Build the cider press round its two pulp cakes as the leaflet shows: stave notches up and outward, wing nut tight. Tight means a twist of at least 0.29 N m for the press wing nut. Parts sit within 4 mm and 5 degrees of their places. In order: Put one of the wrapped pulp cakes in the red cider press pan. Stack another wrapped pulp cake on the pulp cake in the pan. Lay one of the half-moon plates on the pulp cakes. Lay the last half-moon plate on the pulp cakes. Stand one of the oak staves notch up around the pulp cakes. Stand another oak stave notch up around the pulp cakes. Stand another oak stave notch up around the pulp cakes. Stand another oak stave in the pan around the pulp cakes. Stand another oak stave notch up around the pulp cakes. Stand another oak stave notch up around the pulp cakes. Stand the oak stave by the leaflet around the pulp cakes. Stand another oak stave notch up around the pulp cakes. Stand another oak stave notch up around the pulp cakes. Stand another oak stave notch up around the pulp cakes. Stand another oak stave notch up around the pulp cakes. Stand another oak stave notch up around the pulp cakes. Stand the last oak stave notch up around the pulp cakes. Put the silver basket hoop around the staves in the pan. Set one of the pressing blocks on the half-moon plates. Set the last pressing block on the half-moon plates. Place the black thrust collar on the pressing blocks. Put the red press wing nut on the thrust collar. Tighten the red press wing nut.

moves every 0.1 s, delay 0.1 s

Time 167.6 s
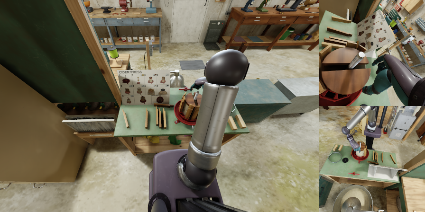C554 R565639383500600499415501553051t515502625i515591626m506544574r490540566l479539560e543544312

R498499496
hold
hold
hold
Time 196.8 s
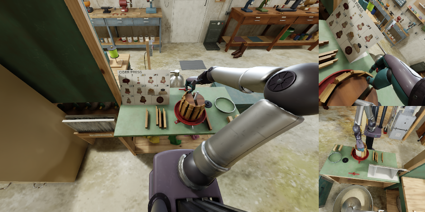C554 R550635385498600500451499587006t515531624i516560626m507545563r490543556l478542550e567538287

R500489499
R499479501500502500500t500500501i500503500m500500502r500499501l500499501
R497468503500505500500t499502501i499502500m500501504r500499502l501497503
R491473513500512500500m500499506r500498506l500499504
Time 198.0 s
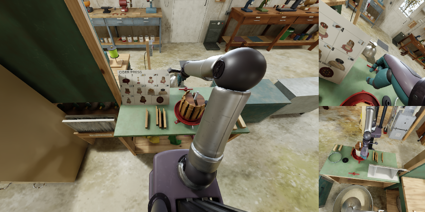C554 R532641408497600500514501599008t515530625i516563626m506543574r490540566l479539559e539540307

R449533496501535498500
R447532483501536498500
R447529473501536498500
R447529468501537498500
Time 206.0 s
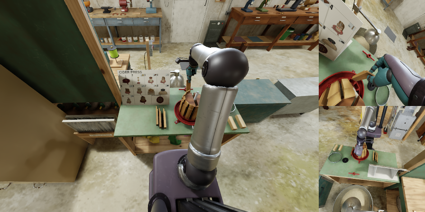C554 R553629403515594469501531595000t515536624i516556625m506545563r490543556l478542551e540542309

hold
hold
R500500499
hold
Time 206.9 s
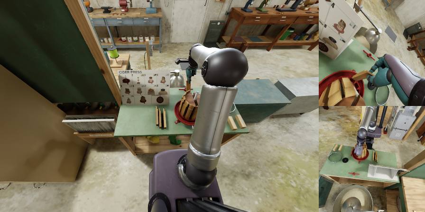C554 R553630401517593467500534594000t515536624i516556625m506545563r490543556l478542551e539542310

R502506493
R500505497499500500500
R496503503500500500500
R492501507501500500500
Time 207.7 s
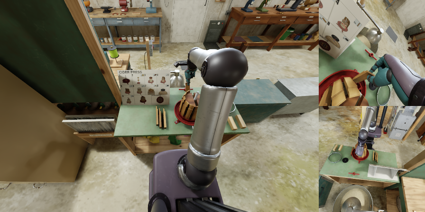C554 R552633399514595472499528596000t515536624i516556625m506545563r490543556l478542551e541539304

R517500472516501509500
R516502473514501509500
R512502479510501506500
hold
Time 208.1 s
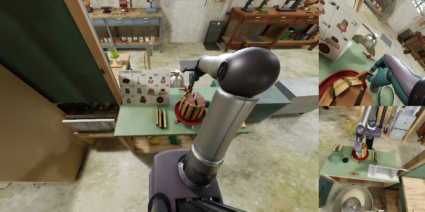C554 R556633392505599488498512599000t515536624i516556625m506545563r490543556l478542551e545534294

R503500495
R501500498501500501500
hold
hold
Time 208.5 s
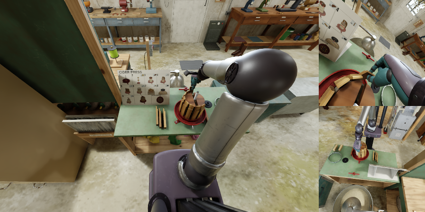C554 R558633390503600491499509600000t515536624i516556625m506545563r490543556l478542551e546534292

hold
hold
R504502492503500501500
R507504486505501503500t502507498i501494498
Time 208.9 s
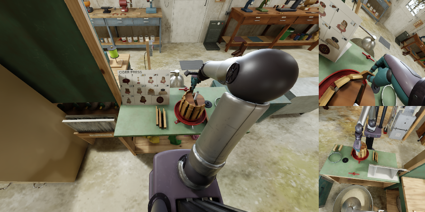C554 R558634390502600492498508600000t515536624i516556625m506545563r490543556l478542551e546534292

R507505485505501503500t500502499i500498499
Rt500499500i500501500
R502502496t500497500i500503500
Rt500496500i499504500
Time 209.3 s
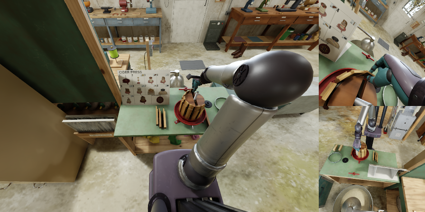C554 R559635387500600496499504600001t515535625i516557625m506545563r490543556l478542551e548533289

hold
R500500499t500498500i499503500m500500502r500498502l500499502
Ri500502500m500497504r500499504l500499503
Rm500499507r500498507l501498506
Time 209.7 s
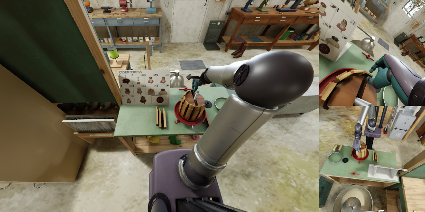C554 R559635386500600496499504600006t515532624i515561625m506545564r490542557l478541552e548533289

R500496499m500500504l500499504
R500489499m500500503r500500504l500500503
R500479500501501500500m500500502r500500502l500500502
R499469503501504500500m500500502r500500502
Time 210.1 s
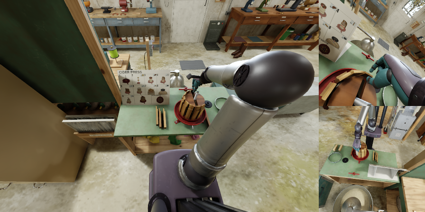C554 R559634386499600496499504600006t515531624i516562625m506543570r490541563l478540557e548533289

R495476513501511500500m500500502r500500502
R489497529500520500500m500500502r500500502l501500501
R481522543500527500500t500499500i499501500m500500502
R475539549500532500500m500500502r500499501
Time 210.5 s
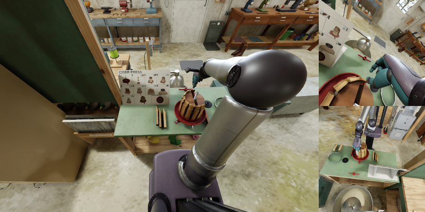C554 R557630394498600497516504599006t515531624i516562625m507543572r490541566l479540559e542533293

R466547543501534499500m500501502l500499501e440528558
R457549529501535498500e425532548
R448547511502535498500e415534533
R442543495502535498500e410534517
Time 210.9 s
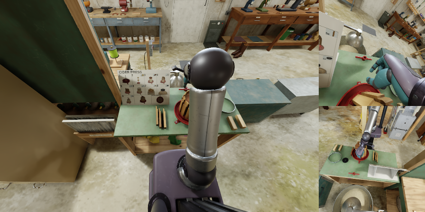C554 R544645404497600497551504586008t515530624i515563626m507544574r490540566l478539559e522542308

R439538482502535498500e412534504
R439536475502536498500e418536496
R439534472501536498500
R439535471501536498500
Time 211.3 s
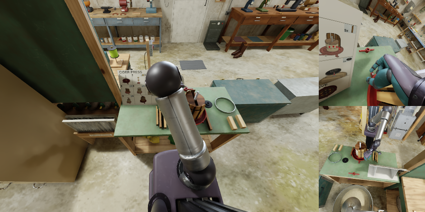C554 R528656400498600499577502564008t515530624i515563626m507544574r490540566l478539559e502550309

R439535470500535498500
R439535470500535499500
R442533471500533499500
R447530474500530499500
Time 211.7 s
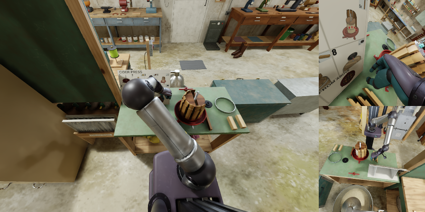C554 R506668390500600500597500526008t515530624i515563626m507544574r490540566l478539559e480566307

R456525478499523500500
R467519483499515500500
R479512489499508501500
hold
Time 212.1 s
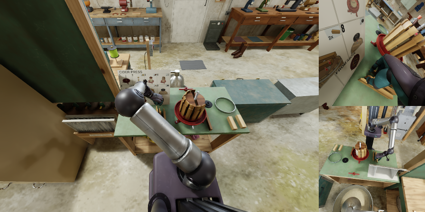C554 R494675384501600500600499505008t515530624i515563626m507544574r490540566l478539559e474574307

R496502497
hold
R500500499500500500500
hold
R501499499
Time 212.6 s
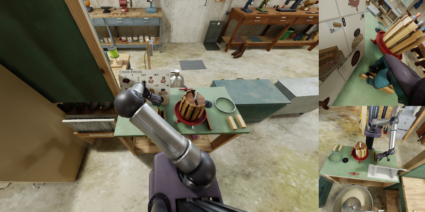C554 R492676383500600500600500504008t515530624i515563626m507544574r490540566l478539559e473574307

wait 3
R502506499
R502514498
R502523497501501500500
R502527497
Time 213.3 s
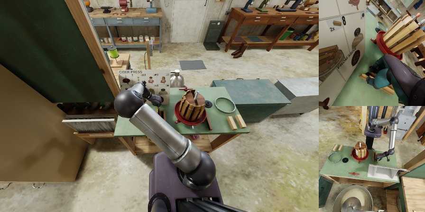C554 R493677383500600500600500504008t515530624i515563626m507544574r490540566l478539559e473575307

R502524498
R502518499500500501500t500506500i500495500
R501511499
R501506499i501494500
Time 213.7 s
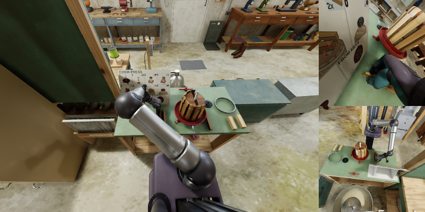C554 R493686383500600500600500503004t515533625i515561626m507544574r490540566l478539559e471580309

R501503499t500505500i501494500
Rt500505500i501494500
Rt501503499i501496499
Rt501507497i501492496m500500498r500501498l501501498
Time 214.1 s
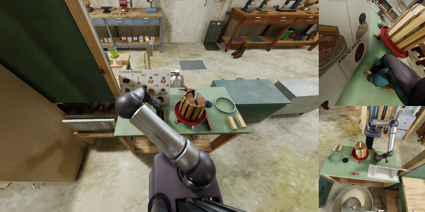C554 R493687383500600500600500504000t515536625i516557627m507544574r490540566l478539559e471581309

Rt502512495i502488494m500500497r500500497
Rm500500497l501501497
R501496499i502490497m500500497r500500497
R501491499t501510497m500500497r500500497l500500498
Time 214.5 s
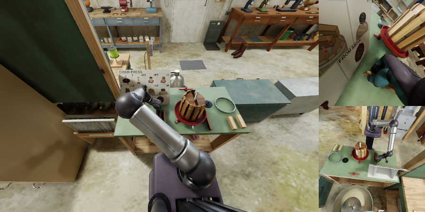C554 R493687383500600500600500504000t515537624i516556625m507544571r490540563l479540557e471581309

R501483498m500500497r500500497l500500498
R501475497t500509498m500500497r500500497l500500498
R501466494t501509497i501490496m500500497l500501498
R501456490m500500497r500501497l500501498
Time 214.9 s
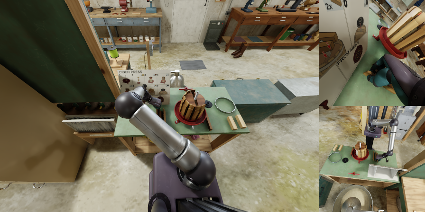C554 R493683382500600500600500504000t515537624i517556626m507544568r490540560l479540555e472578308

R501449481t501509497i501491497m500500497l500501498
R502444470m500500497r500501498l500501498
R503441459r500501498l500501498
R503441450
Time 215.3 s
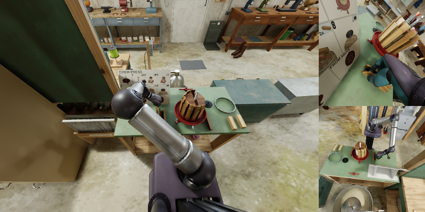C554 R493666376500600500600500504000t515537624i516556626m507544564r490541557l478541552e476563297

R506440453499498500500
R510437466498493502500i501492497m500501499r500502499
R521439490497488503500
R533445516497483505500
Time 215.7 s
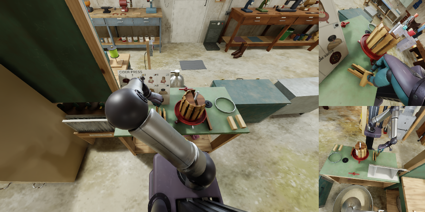C554 R494650364499600500600501506000t515537624i516556626m507544563r490542556l478542551e482551286

R543454536496481505500
R549460548495479506500
R552463553495479505500
R553464554495479505500
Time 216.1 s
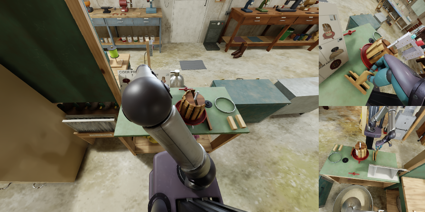C554 R507632374493600494596508528000t515537624i516556625m507545563r490543556l478542551e497542288

R553465554496479505500
R553465554495479505500
R554466553495478505500
R557468551495478504500
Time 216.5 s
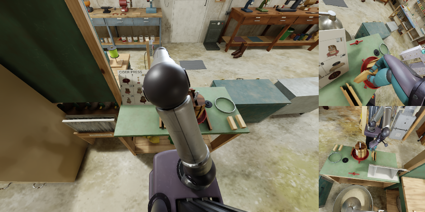C554 R523621391490598486586516548000t515538624i516555625m507545563r490543556l478542551e506542299

R562473547495478504500
R568480540494479503500
R571489532494479503500
R573498523494480503500
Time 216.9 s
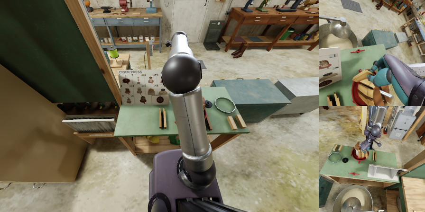C554 R542613406491597476572523565000t515539624i516555625m507545563r490543556l478542551e518545312

R568509512495481502500
R560519502495483502500
R548526493496484501500
R536530487496486501500
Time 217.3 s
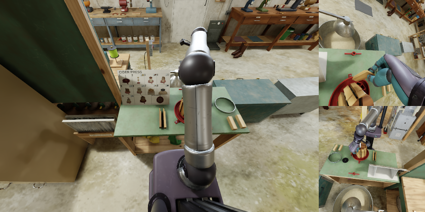C554 R563616409494595468557529577000t515538624i516555625m507545563r490543556l478542551e529548318

R525529483497490500500
R514526481498494500500
R506520483
R501515485
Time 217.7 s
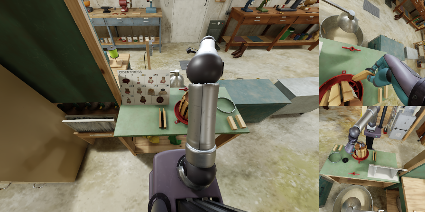C554 R571625405497594465548532581000t515537624i516556625m507545563r490543556l478542551e532548318

R499510489
hold
hold
hold
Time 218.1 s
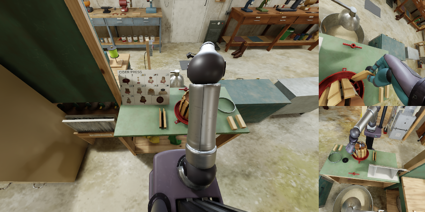C554 R571629402498593465548532582000t515537624i516556625m507545563r490543556l478542551e532546316

hold
hold
hold
hold
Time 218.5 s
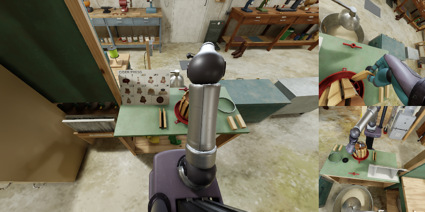C554 R571629402498593465548532582000t515537624i516556625m507545563r490543556l478542551e532546316

R498503492498500499500
R497506487497500498500
R496508485
R497508488
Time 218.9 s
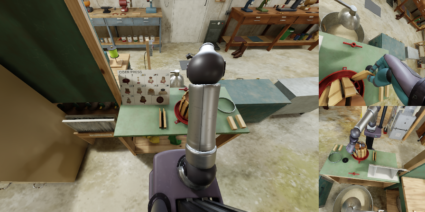C554 R570630399499593463548533581000t515537624i516556625m507545563r490543556l478542551e530546315

R499507492499501499500
R500505497
R498503505
R497501511502500500500
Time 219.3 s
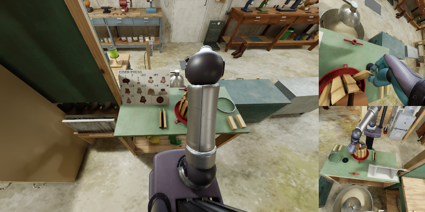C554 R570632397500592462549534581000t515537624i516556625m507545563r490543556l478542551e530546315

R497499503507500499500
R499496489514501499500
R501496475518502499500
R502497468519502500500
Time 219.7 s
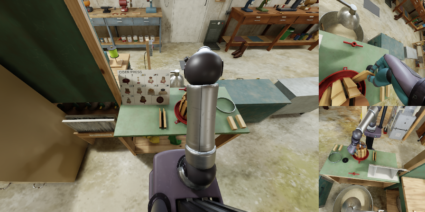C554 R569632398500595469550526583000t515537624i516556625m507545563r490543556l478542551e529542309

R501501467518502501500
R500502468516501501500
R499502476512501500500
hold
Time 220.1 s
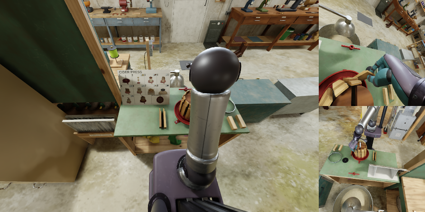C554 R569633390499599487551512585000t515537624i516556625m507545563r490543556l478542551e529536299

hold
R501500498500500500500
hold
hold
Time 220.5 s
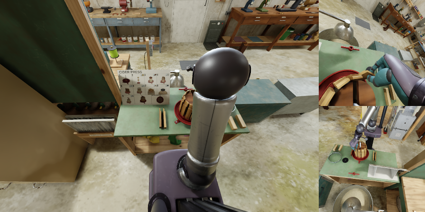C554 R569633387500600492551507586000t515537624i516556625m507545563r490543556l478542551e529535295

hold
hold
R499503491503500500500
R499506485506500500500t502507498i501494498
R499507484506500500500t500502499i500498499
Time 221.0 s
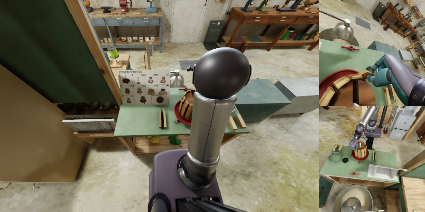C554 R569633387499600492551507586000t515537624i516556625m507545563r490543556l478542551e529535295

Rt500499500i500501500
R500503495t500497500i500503500
Rt500496500i499504500
hold
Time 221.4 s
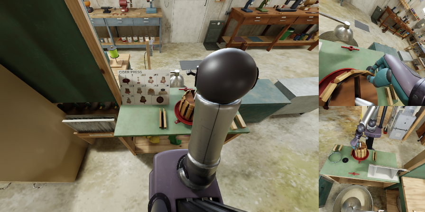C554 R569635383500600498551502586002t515535624i516559625m507545563r490543556l478542551e529533292

hold
Rt500498500i500501500
Rt500498500
R500495499
R500488499
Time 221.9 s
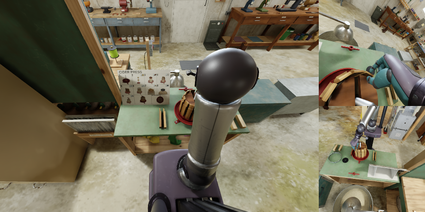C554 R569635383499600498551502586006t515532624i516561625m507545563r490543556l478542551e529533292

R498476499501501500500m500500502r500499501l500499501
R494464498501504500500r500499502
R480463497501509500500m500499507r500498506l501498505
R460471495500514500500m500497506r500499504l501499504
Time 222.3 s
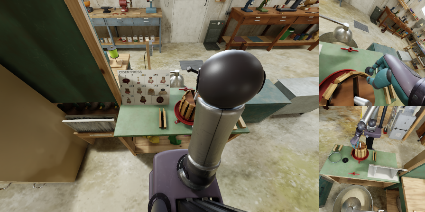C554 R568628383499600498553502585007t515531624i516562625m507545564r490542557l478541552e529532288

R441484493500519500500t500499500i499502500m499499507r500498507l501499506
R428493492500523500500m499500505l500499504
R423501491500525499500i500501500r500499504l500499504e459506493
R424511491500525499500m500500502e452512502
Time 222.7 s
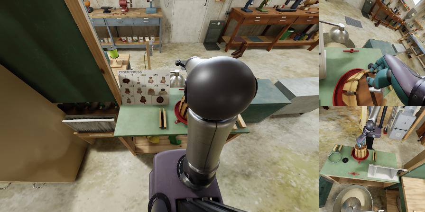C554 R546623381499600499572502570008t515531624i515564626m506543573r490540565l478539559e519532281

R429525491500525499500e446518510
R440544492501526499500m500500501r500500501
R452559494501526500500
R461570495501526500500
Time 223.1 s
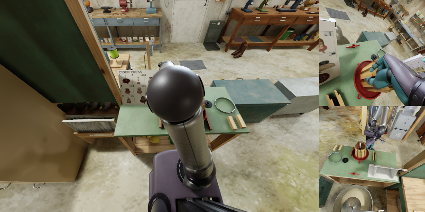C554 R526634379500600500588500547008t515531624i515563626m506543574r490540566l478539560e501539286

R467574495500525500500
R470576495500525500500
R472574495500524500500
R474569496500523500500
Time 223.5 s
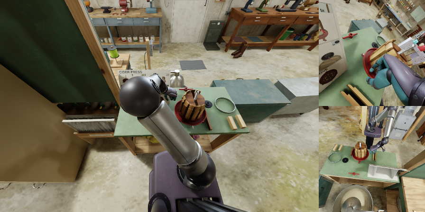C554 R515658378500600500598500521008t515531624i515563626m506543574r490540566l478539560e484554297

R478559496500519500500
R484545497500513500500
R489531497500507500500
R494517498
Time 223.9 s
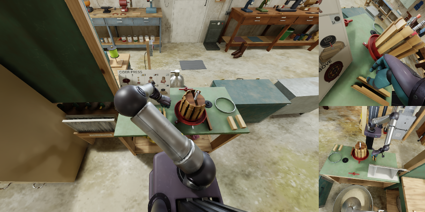C554 R509674377501600500600499504008t515531624i515563626m506543574r490540566l478539560e476567304

R497507498500501501500
R500502499
hold
hold
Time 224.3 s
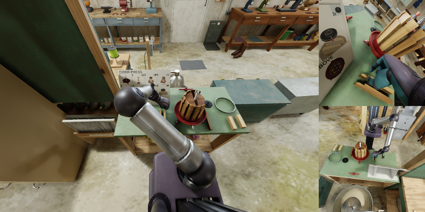C554 R508676376500600500600500503008t515531624i515563626m506543574r490540566l478539560e476569304

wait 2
R501506499
R501513500
R501522500
R501526500
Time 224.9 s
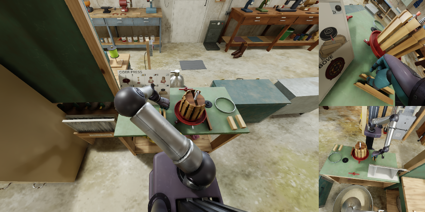C554 R508679377500600500600500503008t515531624i515563626m506543574r490540566l478539560e475571306

R501524499
R501518499t500504500i500495500
R501511498
R501506499i500494500
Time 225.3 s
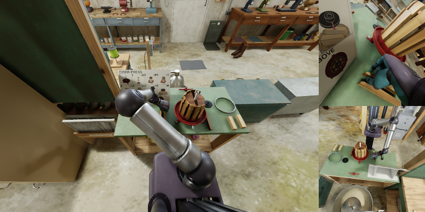C554 R508686377500600500600500503005t515532624i515561626m506543574r490540566l478539560e474575308

Rt500504500i501494500
Ri501494500
Rt500504500i500496500
Rt501502499i501495498
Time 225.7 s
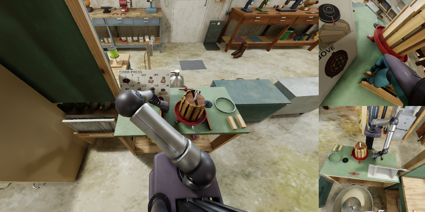C554 R508687377500600500600500503000t515535624i516557626m506543574r490540566l478539560e473576308

R501500499t501506497i501491496m500500498r500501498l500501498
Rt501511496i502487495m500500497r500500497l501500497
Ri502489496m500500497l501501497
Rm500500497r500500497l501501497
